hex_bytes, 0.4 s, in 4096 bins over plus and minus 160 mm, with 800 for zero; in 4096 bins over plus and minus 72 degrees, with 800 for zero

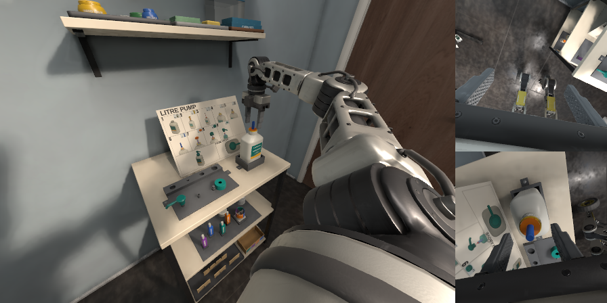R 108 256 603, 0 100 0, 56 0 -83, 60. L -421 137 92, 0 100 0, 65 0 76, 110. Base. Head -49 34. Camera 470, 0 55 83, 100 0 0

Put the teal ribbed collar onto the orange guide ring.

4E28D59698028047F2739800800800800800800000800800800800800
